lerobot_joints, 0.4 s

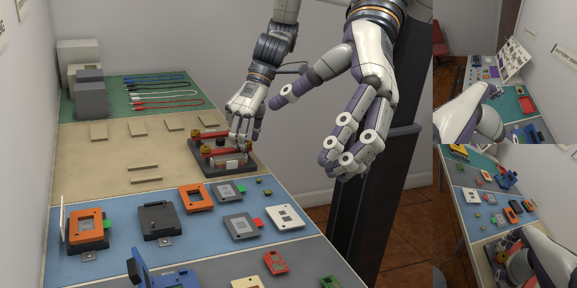R joints -9 21 -52 121 -9 -64 25, 294 -1 59, 0 0 -100, 84 55 0, 48, tips 15 16 124, 23 79 125, 7 79 125, -10 40 66, -21 39 60. L joints -20 64 8 138 14 -88 142, 447 428 306, 70 -12 -70, -3 -99 13, 96, tips 15 12 123, 21 -106 124, 4 -106 125, -13 -107 122, -28 -104 102. Torso joints 901. Base. Camera 674 750 480, -33 -83 -46, -93 36 3
{"right_j1.pos": -9.0, "right_j2.pos": 21.2, "right_j3.pos": -51.8, "right_j4.pos": 120.6, "right_j5.pos": -8.9, "right_j6.pos": -64.0, "right_j7.pos": 24.7, "right_grip.pos": 50, "right_thumb_x.pos": 14.9, "right_thumb_y.pos": 15.6, "right_thumb_z.pos": 124.4, "right_index_x.pos": 23.5, "right_index_y.pos": 78.7, "right_index_z.pos": 125.3, "right_middle_x.pos": 6.7, "right_middle_y.pos": 78.8, "right_middle_z.pos": 125.3, "right_ring_x.pos": -9.7, "right_ring_y.pos": 40.3, "right_ring_z.pos": 66.1, "right_little_x.pos": -21.5, "right_little_y.pos": 38.9, "right_little_z.pos": 59.5, "left_j1.pos": -19.6, "left_j2.pos": 63.7, "left_j3.pos": 8.0, "left_j4.pos": 137.5, "left_j5.pos": 14.4, "left_j6.pos": -88.4, "left_j7.pos": 142.0, "left_grip.pos": 100, "left_thumb_x.pos": 15.0, "left_thumb_y.pos": 12.0, "left_thumb_z.pos": 123.1, "left_index_x.pos": 21.1, "left_index_y.pos": -105.6, "left_index_z.pos": 124.2, "left_middle_x.pos": 4.0, "left_middle_y.pos": -106.2, "left_middle_z.pos": 125.3, "left_ring_x.pos": -12.6, "left_ring_y.pos": -106.9, "left_ring_z.pos": 121.5, "left_little_x.pos": -28.2, "left_little_y.pos": -104.4, "left_little_z.pos": 102.2, "t1.pos": 900.6, "forward.pos": 0.0, "left.pos": 0.0, "turn_left.pos": 0.0}

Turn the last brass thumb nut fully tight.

{"right_j1.pos": -9.4, "right_j2.pos": 22.2, "right_j3.pos": -50.2, "right_j4.pos": 126.7, "right_j5.pos": -9.7, "right_j6.pos": -68.2, "right_j7.pos": 24.6, "right_grip.pos": 65, "right_thumb_x.pos": 15.0, "right_thumb_y.pos": 7.8, "right_thumb_z.pos": 124.5, "right_index_x.pos": 23.4, "right_index_y.pos": 85.2, "right_index_z.pos": 125.4, "right_middle_x.pos": 6.7, "right_middle_y.pos": 85.6, "right_middle_z.pos": 125.2, "right_ring_x.pos": -9.8, "right_ring_y.pos": 40.5, "right_ring_z.pos": 65.3, "right_little_x.pos": -21.0, "right_little_y.pos": 39.7, "right_little_z.pos": 59.0, "left_j1.pos": -19.6, "left_j2.pos": 63.7, "left_j3.pos": 8.0, "left_j4.pos": 137.6, "left_j5.pos": 14.4, "left_j6.pos": -88.5, "left_j7.pos": 142.1, "left_grip.pos": 100, "left_thumb_x.pos": 15.0, "left_thumb_y.pos": 12.0, "left_thumb_z.pos": 123.1, "left_index_x.pos": 21.1, "left_index_y.pos": -105.6, "left_index_z.pos": 124.2, "left_middle_x.pos": 4.0, "left_middle_y.pos": -106.2, "left_middle_z.pos": 125.3, "left_ring_x.pos": -12.6, "left_ring_y.pos": -106.9, "left_ring_z.pos": 121.5, "left_little_x.pos": -28.2, "left_little_y.pos": -104.4, "left_little_z.pos": 102.2, "t1.pos": 900.7, "forward.pos": 0.0, "left.pos": -0.1, "turn_left.pos": 0.0}
